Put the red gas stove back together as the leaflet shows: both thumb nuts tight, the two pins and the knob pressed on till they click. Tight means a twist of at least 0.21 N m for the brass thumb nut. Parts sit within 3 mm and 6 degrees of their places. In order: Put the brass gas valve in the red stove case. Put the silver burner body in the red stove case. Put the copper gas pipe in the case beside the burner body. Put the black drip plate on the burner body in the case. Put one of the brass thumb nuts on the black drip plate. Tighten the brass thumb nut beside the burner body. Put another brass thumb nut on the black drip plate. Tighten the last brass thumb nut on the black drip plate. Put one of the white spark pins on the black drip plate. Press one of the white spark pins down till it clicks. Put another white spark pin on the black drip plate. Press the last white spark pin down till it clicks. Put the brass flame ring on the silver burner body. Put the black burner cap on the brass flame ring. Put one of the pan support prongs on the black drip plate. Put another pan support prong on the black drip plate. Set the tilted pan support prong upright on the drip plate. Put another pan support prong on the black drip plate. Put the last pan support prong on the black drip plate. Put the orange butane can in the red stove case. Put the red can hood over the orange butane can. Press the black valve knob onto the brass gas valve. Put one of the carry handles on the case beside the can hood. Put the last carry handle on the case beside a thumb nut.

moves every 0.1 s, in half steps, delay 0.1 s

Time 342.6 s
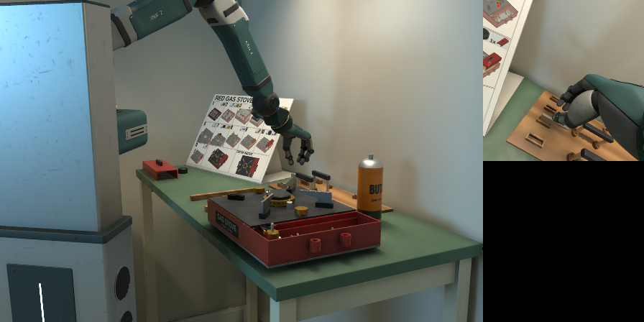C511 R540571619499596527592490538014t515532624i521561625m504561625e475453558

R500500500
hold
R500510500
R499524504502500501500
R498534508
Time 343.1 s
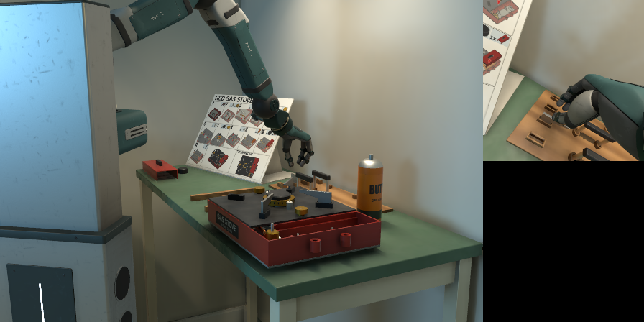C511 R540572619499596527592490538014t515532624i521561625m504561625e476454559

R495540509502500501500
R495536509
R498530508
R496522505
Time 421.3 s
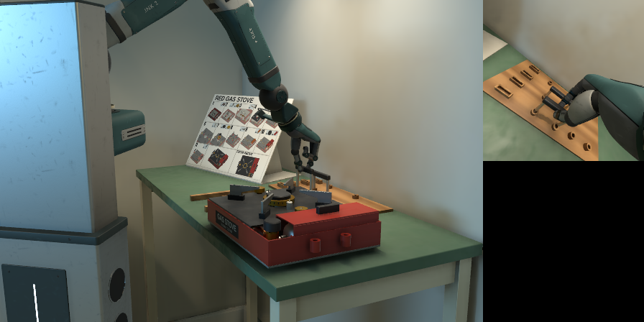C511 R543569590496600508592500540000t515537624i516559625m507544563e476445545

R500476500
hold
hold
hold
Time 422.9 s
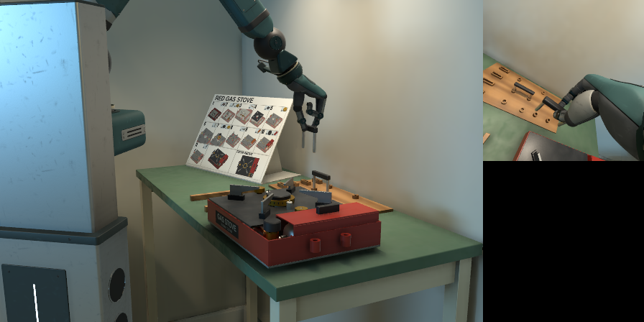C511 R542537560499600509597499522000t515537624i516559625m507544563e458422526

R497502392499522502500
R500502391500522500500
R500500389498522499500
R498506390498522499500t502510497m500501500
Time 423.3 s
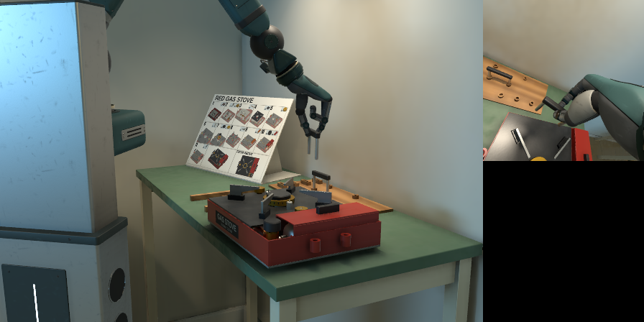C511 R541537535500600508600500504000t515537624i516559625m507544563e455419517

R497530405497520501500
R499558424499516502500
R500580454500510500500
R500588479
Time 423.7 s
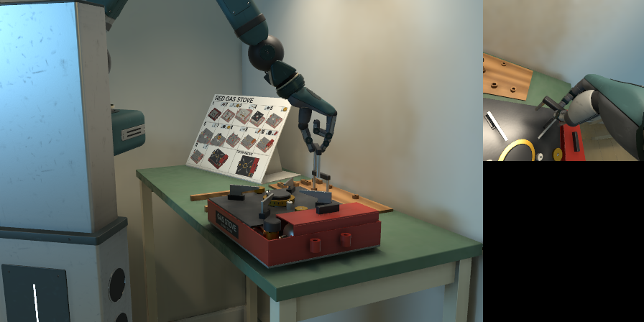C511 R541548520500600508600500492000t516537624i516559625m507545563e462423512

R501574492498500499500
R499552496
R499526497
hold
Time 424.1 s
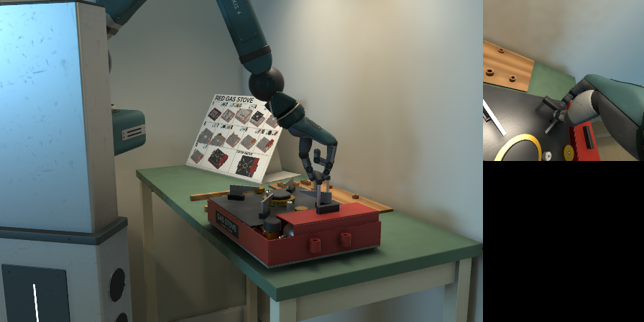C511 R541560519500600508600500492000t516537624i516559625m507545563e471430512

hold
hold
R500504500504506499500
R499506497511516497500
R499506496518526497500
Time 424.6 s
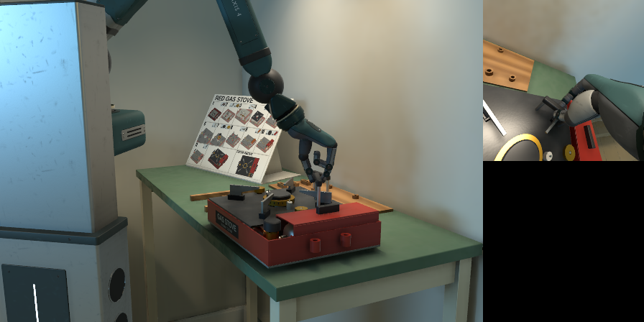C511 R541561519501599510599500489000t516537624i516559625m507545563e472430512

R497502495525532495500
R495502496528536492500
R495504496529538488500
R496504494530538486500
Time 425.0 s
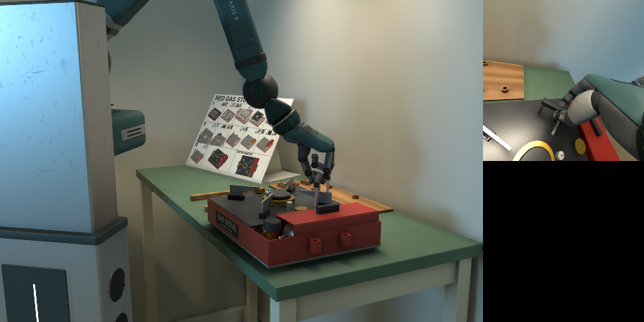C511 R541561519511596527594500465000t515537624i516559625m507545563e473431511

R496504494530536485500
R493506496531534481500
R492506498532532479500
R492506498531528474500
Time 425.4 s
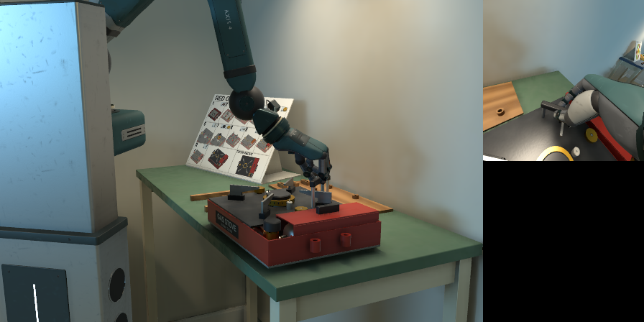C511 R541561518532584543581500441000t515537624i516559625m507545563e477435510

R492506498530526472500
R494506498531522470500
R494508498529518469500
R496508499523514474500
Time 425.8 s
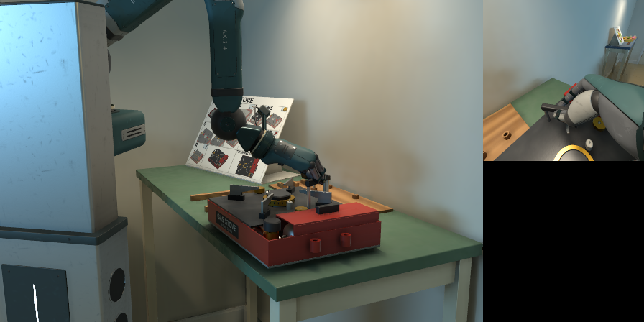C511 R540562518556564553569500428000t516537624i516559625m507545563e485444510

R498506499516508482500
R499508502509504490500
R501508504
hold
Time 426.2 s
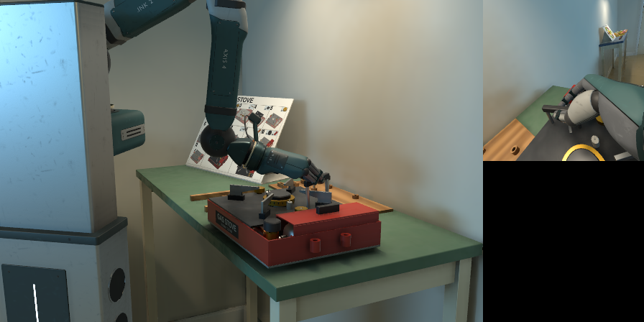C511 R540561517565552555565499424000t515536624i516559625m507545561e488448509

hold
R503508505503500499500
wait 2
R501506504
R503496505
R503484505
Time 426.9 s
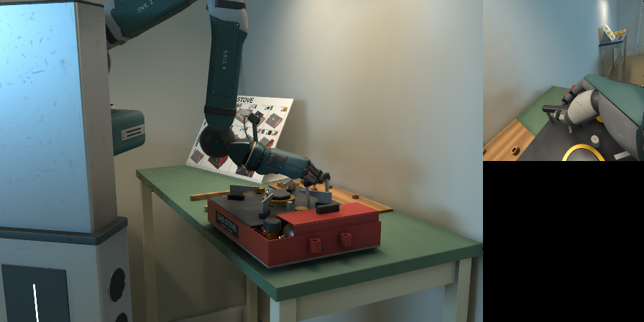C511 R540561517565552555565500424000t515536624i516559625m507545562e488448509

R501470504t503508498i501492498
R499464502
R499464502
R500470500t501509497
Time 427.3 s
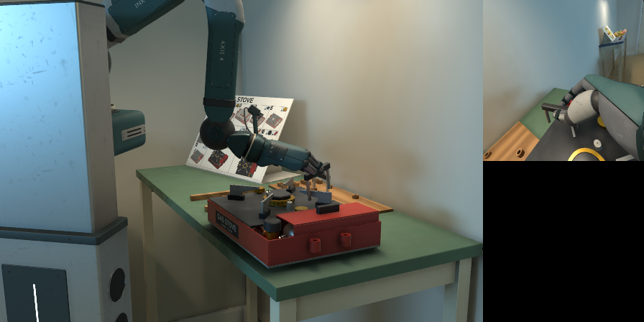C511 R540555518565551556565500424000t517536624i516559625m507545563e483441510

R502482501
Ri501491497
Rt500509497i501490497
hold
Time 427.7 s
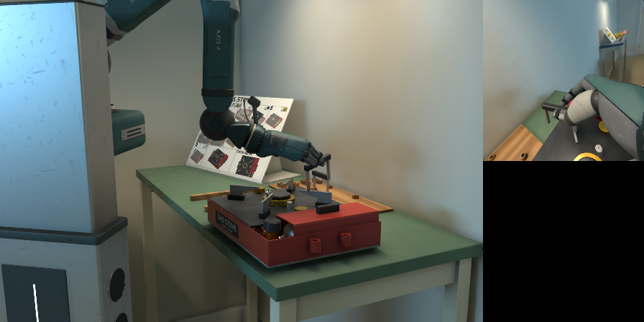C511 R540552518565551556565500424000t517537624i516559625m507545563e481439510

hold
R506506496494498506500
R511516491489496513500
R517520487484494518500
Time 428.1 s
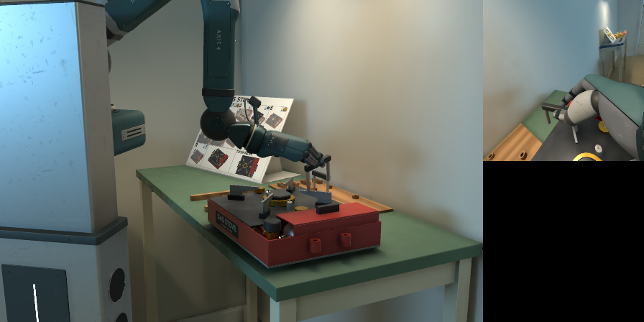C511 R541552518564554555565500424000t517537624i516559626m507545563e481439510

R519524485483492520500
R516528488486494517500
R509530490493496510500
R504520495
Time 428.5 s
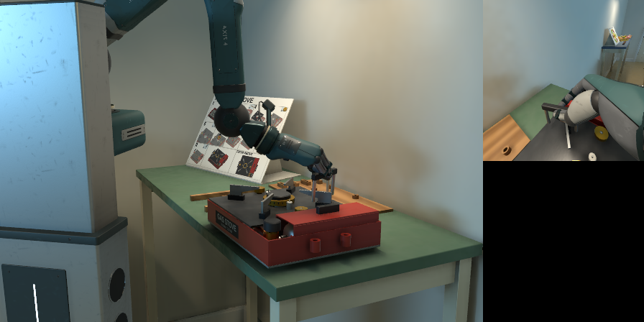C511 R544558515554567551569500427000t517537624i516559626m507545563e480439508

hold
R501500498498500499500
hold
hold
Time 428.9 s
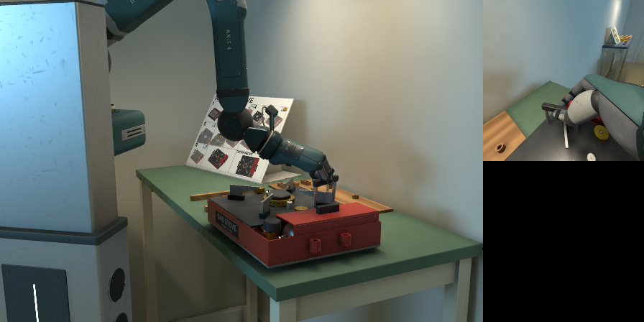C511 R545561514553569550569500428000t517537624i516559626m507545563e482440508

R499502502494496506500
R501502503487490515500
R504500501479482520500
R506498502471476524500t499509497i502489496
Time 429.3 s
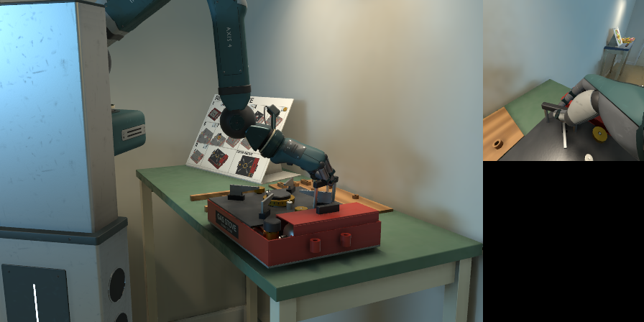C511 R545562515545576548573500431000t517537624i516559625m507545563e479437508

R507496504469470526500
R507496504467466525500
R505498504466462521500
R505498504467462517500
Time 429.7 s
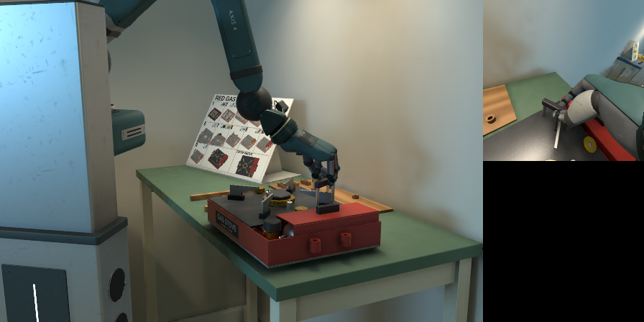C511 R545561515520592534587499451000t517536624i516558625m507545563e475433509

R504498506468460515500
R504498508469458511500
R504500508470458509500
R502500507469458505500
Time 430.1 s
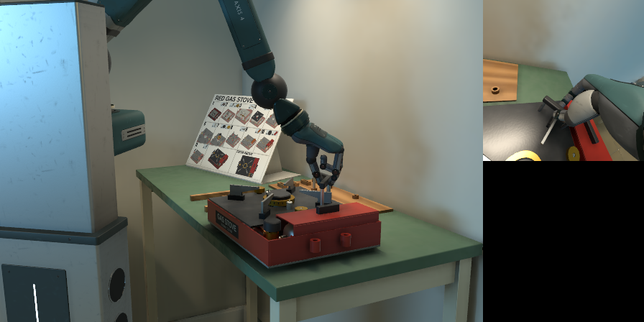C511 R545561515503599514598500480000t517536624i516558625m507545563e474432510

R500500506470456503500
R500500506470456501500
R500500506470458496500
R498502506470458495500
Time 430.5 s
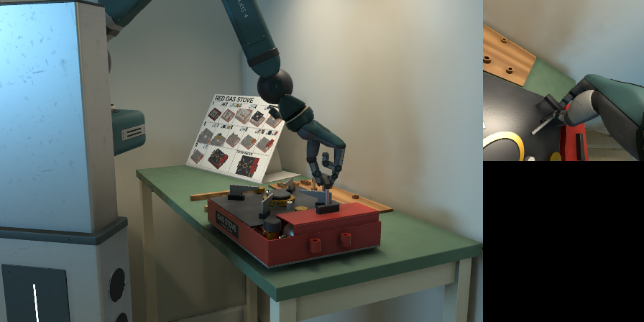C511 R545561515500600494600500508000t516536624i516558625m507545563e474432511

R496502505469458492500
R496502505470458490500
R496502507469460486500
R494504506469460484500
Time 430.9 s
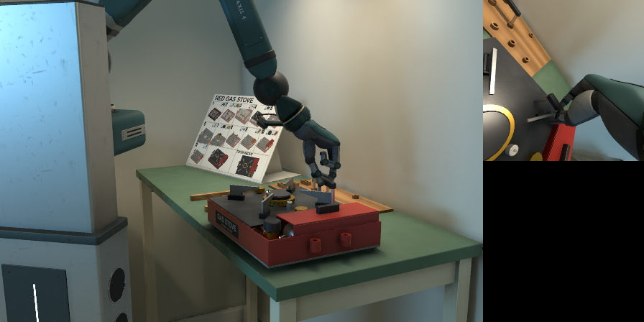C511 R545561516514595471590500543001t516536624i516558625m507545563e474432514

R492504504468462481500
R493504502468466477500
R493506502469468473500
R493506502471472474500
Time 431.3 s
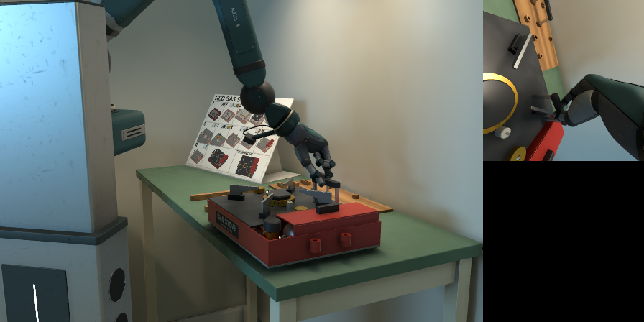C511 R545562516539581457575500566000t516536624i516558625m507545563e476434515

R495504503476478476500
R497504501483486482500
R498504499490494491500
R498502499497498497500
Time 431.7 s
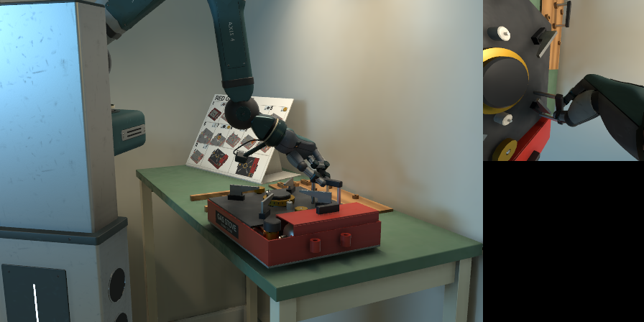C511 R544562516556567452565500576000t516536624i516558625m507545563e479437516

R500500500
hold
R500498500
R501482498
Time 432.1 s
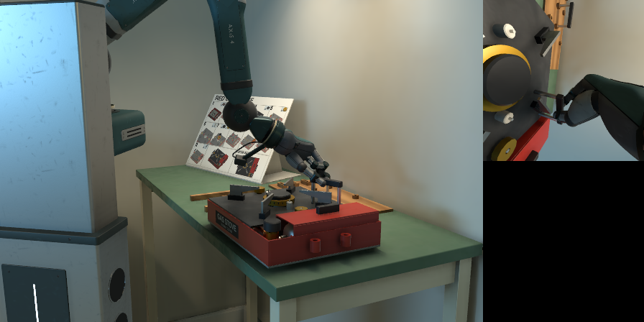C511 R544562516557566451564500577000t516536624i516558625m507545563e479438516

R500464500
R496452505504502501500
R494448511508504507500
R490460524517508514500
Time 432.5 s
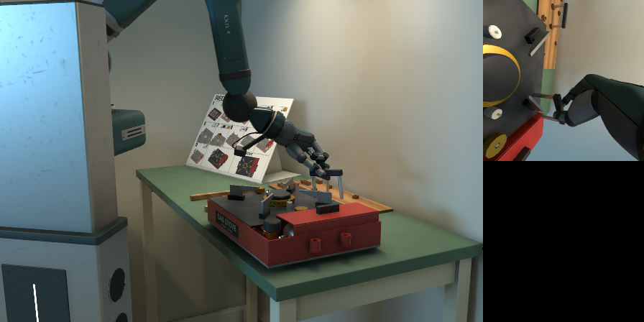C511 R544554517556568452565499576000t515536624i516558625m507545563e471430516

R485476535523510520500
R483484541526514525500
R484484543526516525500
R484484543524516524500
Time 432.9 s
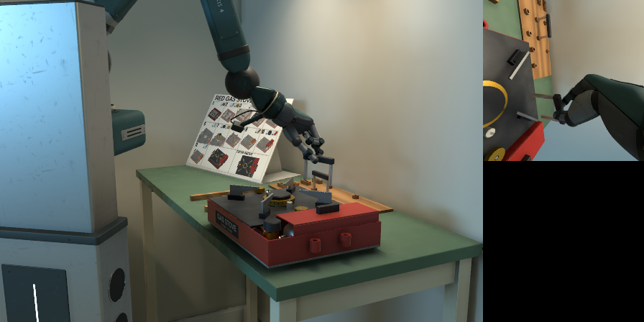C511 R540549524540583461572498570000t515536624i516558625m507545563e462424518

R483486545523516526500
R483486545521518526500
R483486545521520528500
R483486545519522527500
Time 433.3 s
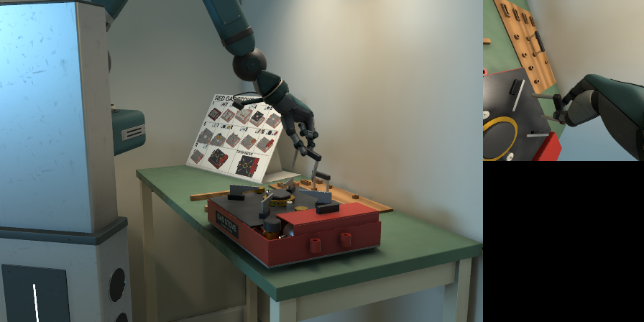C511 R536547533522593470579501561000t515536624i516558625m507545563e458421519

R481488544517522526500
R485488539514518523500
R488490532509516518500
R491494520505510510500
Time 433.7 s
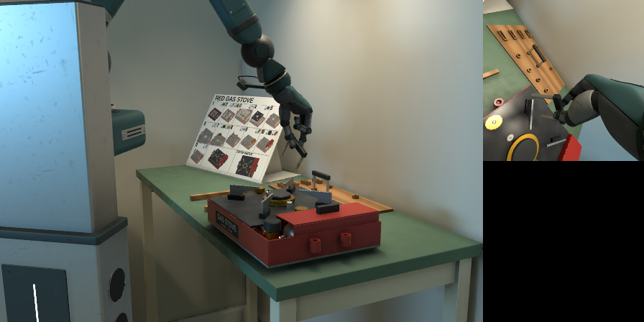C511 R531544543497598481587512548000t515536624i516558625m507545563e455420521

hold
R499500502500500500500
hold
hold
hold
